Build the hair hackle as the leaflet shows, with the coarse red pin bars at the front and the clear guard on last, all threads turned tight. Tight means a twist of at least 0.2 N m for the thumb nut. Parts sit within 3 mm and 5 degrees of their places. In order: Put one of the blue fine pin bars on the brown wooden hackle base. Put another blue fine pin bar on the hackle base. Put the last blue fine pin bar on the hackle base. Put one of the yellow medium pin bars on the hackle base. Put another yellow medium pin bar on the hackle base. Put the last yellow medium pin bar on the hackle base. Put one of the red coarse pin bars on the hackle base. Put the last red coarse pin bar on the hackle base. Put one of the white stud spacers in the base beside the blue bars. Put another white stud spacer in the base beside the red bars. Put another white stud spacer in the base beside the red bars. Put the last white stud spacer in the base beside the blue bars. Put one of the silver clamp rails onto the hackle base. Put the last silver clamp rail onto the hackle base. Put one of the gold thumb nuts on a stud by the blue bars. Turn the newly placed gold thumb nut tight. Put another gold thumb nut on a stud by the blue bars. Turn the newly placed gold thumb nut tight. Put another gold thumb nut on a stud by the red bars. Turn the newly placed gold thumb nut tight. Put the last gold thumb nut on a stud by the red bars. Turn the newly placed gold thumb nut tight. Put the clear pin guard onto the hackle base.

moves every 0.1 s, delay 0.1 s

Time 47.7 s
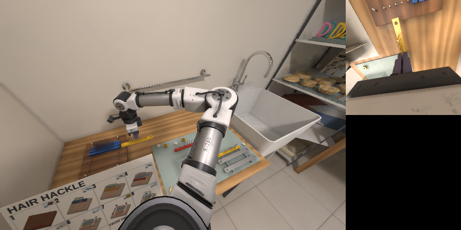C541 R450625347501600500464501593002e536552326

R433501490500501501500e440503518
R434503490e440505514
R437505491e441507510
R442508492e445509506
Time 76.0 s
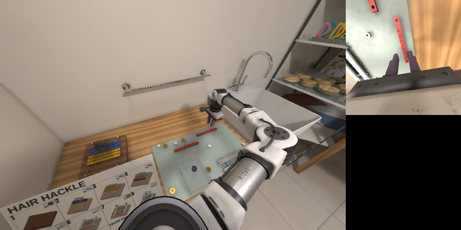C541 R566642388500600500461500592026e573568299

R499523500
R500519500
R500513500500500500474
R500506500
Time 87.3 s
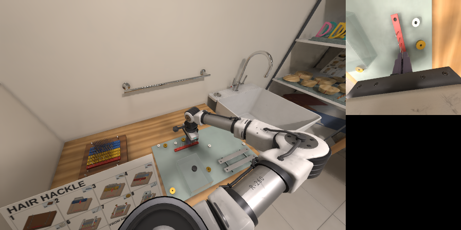C541 R526651357500600500463500593002e578563289

R498485500
R492471498
R484459495e496475497
R471454491
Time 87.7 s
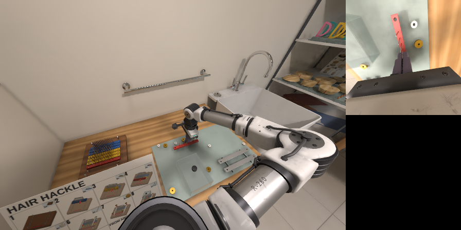C541 R524643357500600500463500593002e578560288

R458456487
R447466484
R441475482e485499524
R438487481e481502530
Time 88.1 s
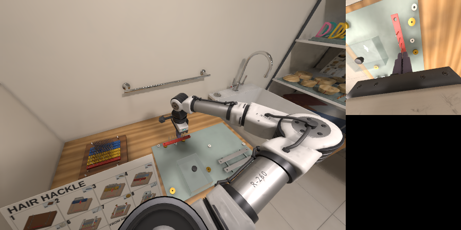C541 R504626350500600500463500593002e572551293

R436494481e475500535
R436499481500501500500e468494537
R435500481e464495538
R435500481e458495538
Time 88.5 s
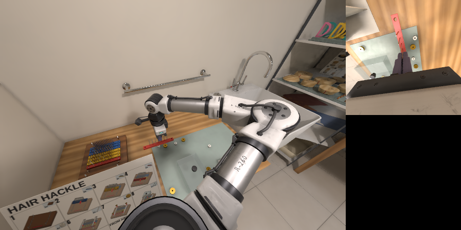C541 R482625344501600500464500593002e564550304

R435499481e456507540
R435500481e454515540
R436500481500501501500e449513536
R436500481e442505531
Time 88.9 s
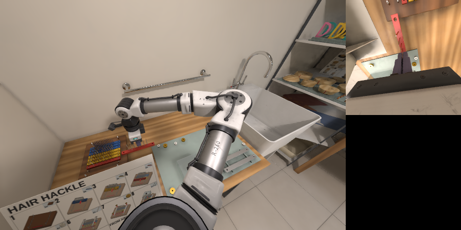C541 R455625336500600500464500593002e546552320

R436500480e439501526
R435501480e437500522
R437502481e437502517
R443503483e441502511
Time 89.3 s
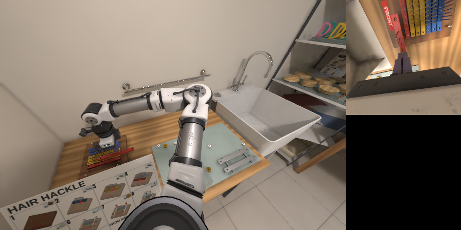C541 R430625328500600500465500594002e522553331

R451505486500501501500e450504507
R466511490e465507504
R480518494e479512504
R492528498e490516504
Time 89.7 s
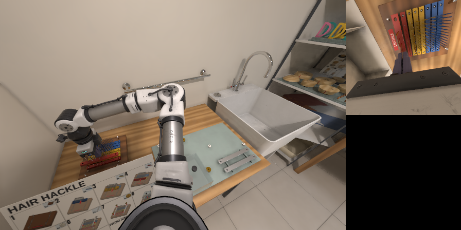C541 R412629323500600500466500594002e501554335

R497533500500500500500e493516504
R500530500e497514503
R500519500e499510502
R501509500e501505501
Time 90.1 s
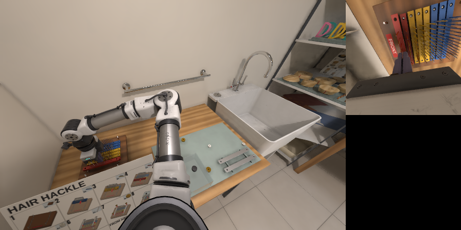C541 R411640323500600500466500594002e498561336

hold
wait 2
R500502500
R499505500
R499508500
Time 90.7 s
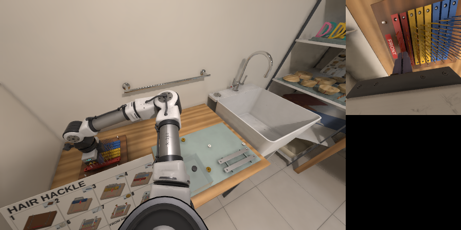C541 R411642323500600500466500594002e498562336

R500509500
R500508500
R500506500
R500503500
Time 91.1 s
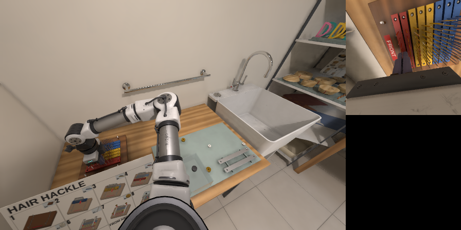C541 R411645322500600500466500594002e497564336

hold
R500501500
hold
hold
R500501500500500500510
R500501500500500500508
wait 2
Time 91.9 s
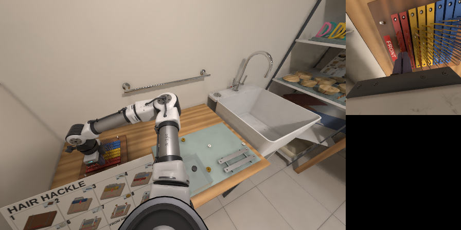C541 R411646322500600500466500594002e497565337

hold
hold
R500496500
R500490500e502493499
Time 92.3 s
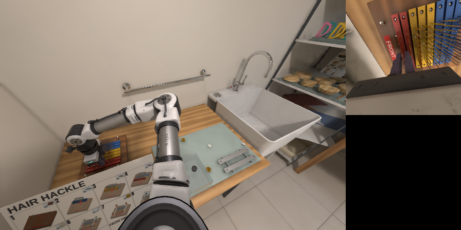C541 R411646322500600500466500594010e497565337

R500481500e502487498
R501473500e504484497
R508475503500501500500e511486497
R521484509500503500500e524489497
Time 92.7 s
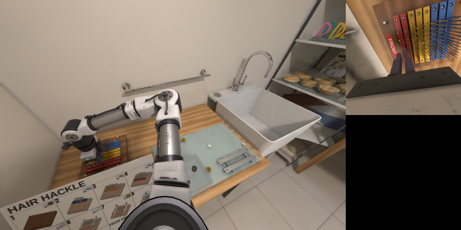C541 R411638323500600500466500594010e498560336

R537494515499506500522e538492496
R550498521500508500500
R558499524500509500500
R562499525500510500500e561496484
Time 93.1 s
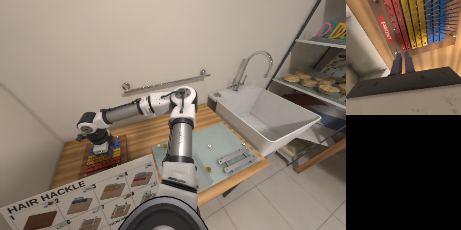C541 R427635329500600500474499597015e512557334

R563500525499510499500e559495480
R563500526500510499500e556495476
R562500526500510500500e553498473
R562500526500510500500e550498471
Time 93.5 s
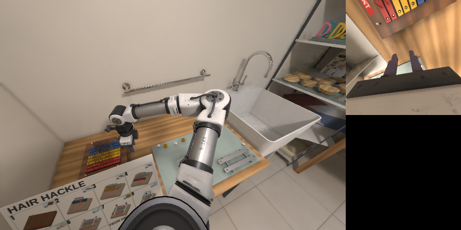C541 R452635339500600500488500599032e536556327

R562500525500510499500e545499470
R563500526500510499500e540498469
R562503526500509499500e537500469
R562507526500509500500e532504471
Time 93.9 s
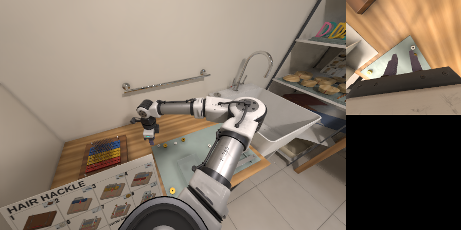C541 R477635350500600500502500600032e555555314

R559515524500509500500e528511475
R556523523500509500500e522514480
R546529519500508499500e516516487
R533533514500505499500e509516494
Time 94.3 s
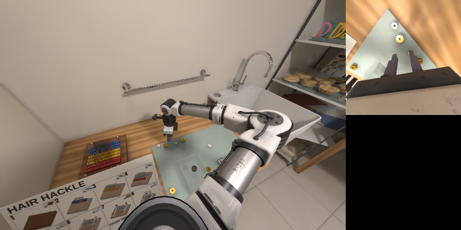C541 R500642359499600500514501599032e566559304

R518530508501503500500
R508523503
R501513500
R499506500
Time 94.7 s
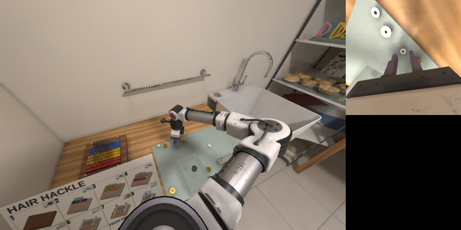C541 R507652362499600500518500598032e569565302

hold
R500500500
hold
R500500500
R500504500
R501509500499500499500
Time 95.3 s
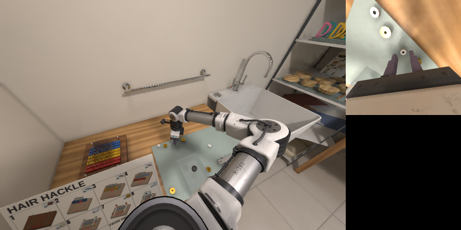C541 R507653362500600500518500598032e569566303

R501514500
R500515500
R499513500
R500509500500500500468
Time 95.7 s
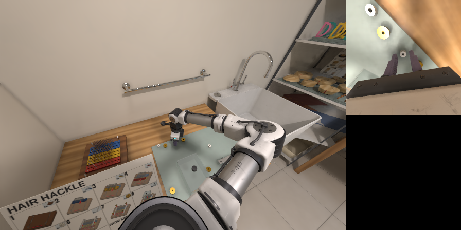C541 R507658362501600499518501598032e569569304

hold
hold
hold
hold
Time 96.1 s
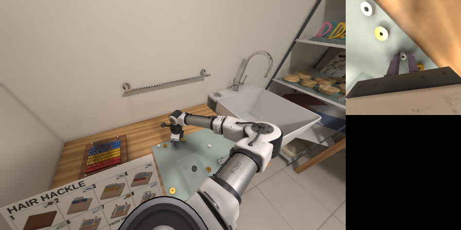C541 R507660362501600499518501598017e569570304

hold
R500499500
R499494500
R498486500e501491498
R494473500500501500500e498481499
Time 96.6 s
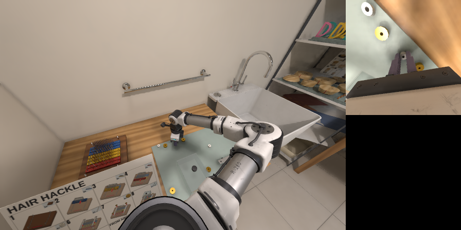C541 R507660362501600499518501598016e569570304

R487461501500502500500
R474455502500505500500
R462455502500507500500e482479515
R451462503500509500500e473480523
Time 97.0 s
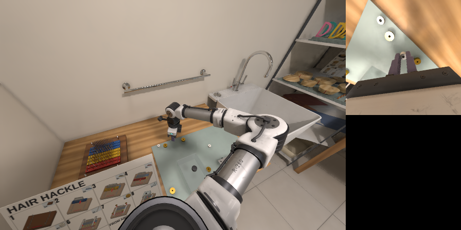C541 R502646362500600500521500598016e567562305

R443471504500510500500e467485528
R438483504500511501500e461490531
R437491504500512501500e457496532
R436497504500512500500e453500532
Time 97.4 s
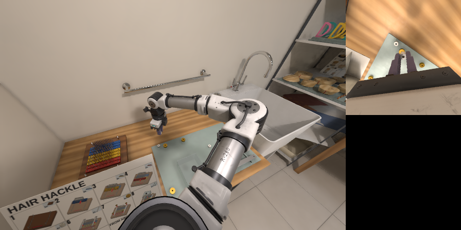C541 R480634364500600500534500594016e554556316

R435499504500512500500e451503530
R435500504500512500500e448503527
R435500505500512501500e447503523
R435501504500511501500e445505520
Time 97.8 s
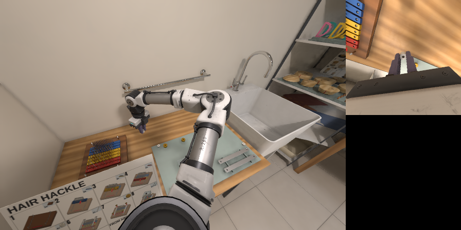C541 R454633365501600500550500587016e534556328

R436502504501511501500e443507517
R437504504501511500500e443508513
R441507504500511500500e445510509
R450509504500509500500e451512506
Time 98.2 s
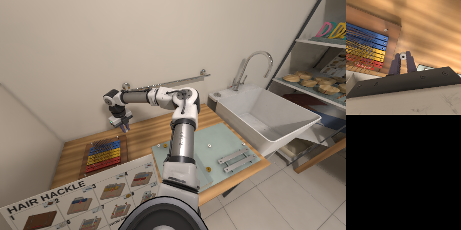C541 R428633367500600500563500578016e511559335

R462512503501507501500e464511503
R478513502501504501500
R492512501
R499507501
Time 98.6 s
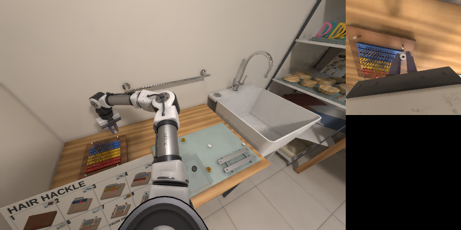C541 R412638368500600500570500571016e495563336

R501503500
hold
hold
hold
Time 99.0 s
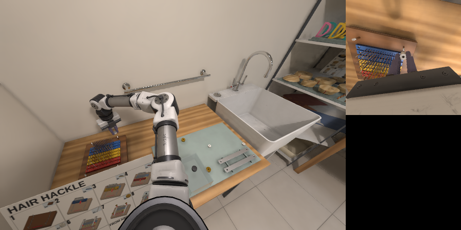C541 R412640368500600500570500571016e495564336

R500506501
R501512501500501500500
R501516500
R500515500
R500513500
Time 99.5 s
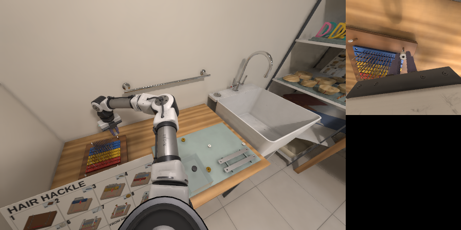C541 R412644368500600500571500570016e495566337

R500510500
R500510500e499503500
R500513500e498503500
R500516500
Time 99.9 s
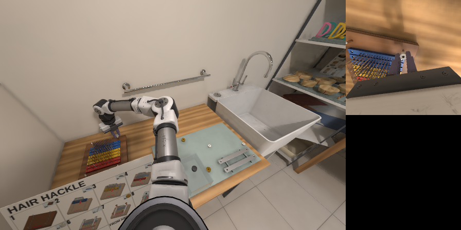C541 R412648368500600500571500570016e494569337

R500517500
R500519500
R500521500
R500508501
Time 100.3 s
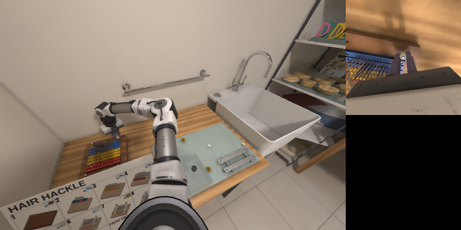C541 R412654368500600500571500570016e494571337

R500502500
hold
hold
R500502500500500500510
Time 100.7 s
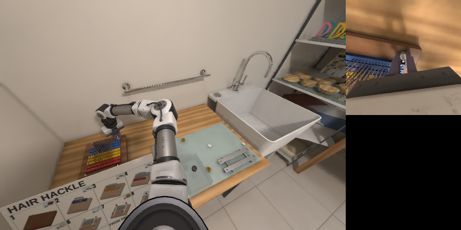C541 R412655368500600500571500570016e493572337

R500502500500500500509
hold
hold
hold
hold
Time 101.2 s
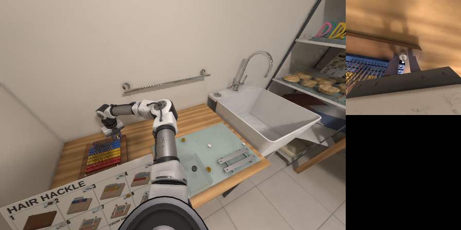C541 R412656368500600500571500570026e494572337

R500496500
R500490500
R500481500
R500473500e501484499
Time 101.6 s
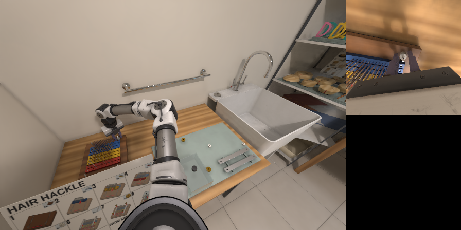C541 R412653368500600500571500570025e494571337

R509474499
R523483498
R541493497499500500507
R555497497e551490495
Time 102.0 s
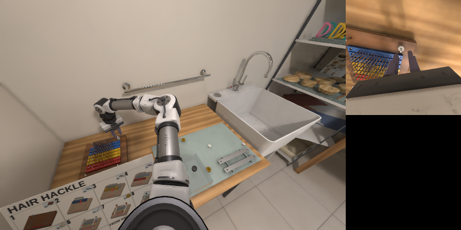C541 R416645368500600500571500570025e499566337

R564498496e556487491
R567499495e559487486
R567500494e559490482
R567500495e556491479
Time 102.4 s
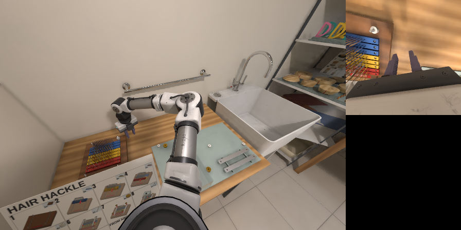C541 R440644366500600500571500571032e520561333

R567500495500500499500e555492475
R567500495e552493472
R567500495e549494469
R568500496e547495466
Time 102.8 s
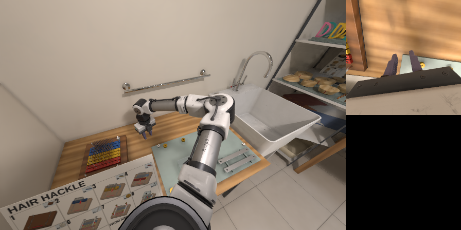C541 R467644364500600500571500571032e543558324

R568501495e543495464
R567500495e540495462
R567500495e537497461
R567500495e534498460
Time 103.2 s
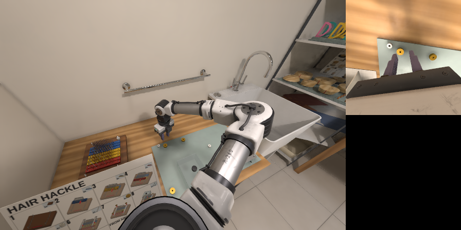C541 R494644362500600500571500571032e561556309

R567500495e530498460
R567500495e526497460
R567500495e523501462
R567502495e520502464
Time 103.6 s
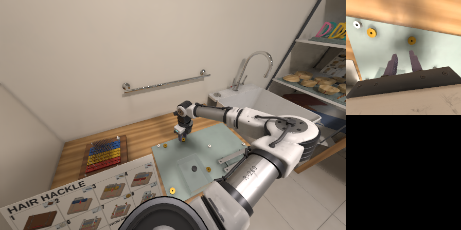C541 R521644360500600500571500571032e574555293

R566504495e517504467
R565508496e514506471
R559512496e511510478
R548516496e508511485
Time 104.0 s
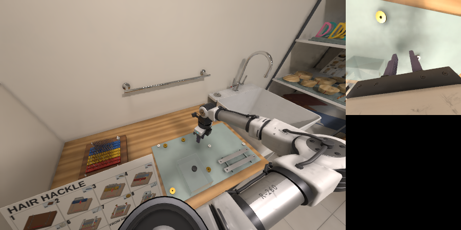C541 R547646358500600500571500571032e581557280

R531517497
R515516499
R504512500
hold
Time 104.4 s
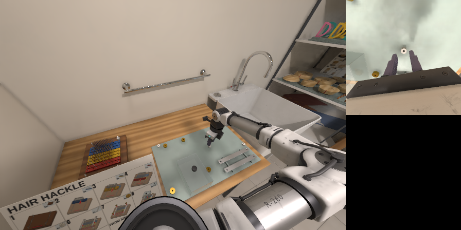C541 R561652357500600499571500571032e583562275

hold
hold
hold
R500505500
R500510500
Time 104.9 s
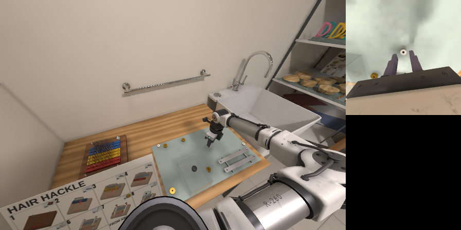C541 R561653357500600500571500571032e583563276

R500514500
R500515500501500500500
R500513500
R500509500500500500468
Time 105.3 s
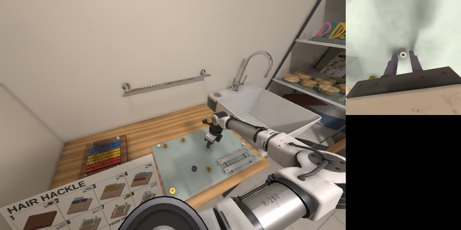C541 R561658357500600500571500571032e584566276

R500504500
hold
hold
hold
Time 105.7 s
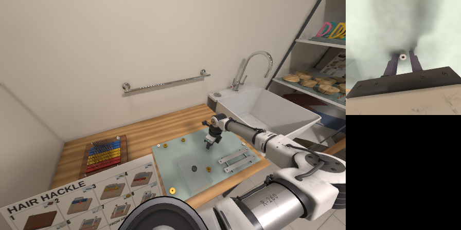C541 R561661357500600500571500571032e584567276

hold
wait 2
R500499500
R500493500e499493500
R498484500e499488498
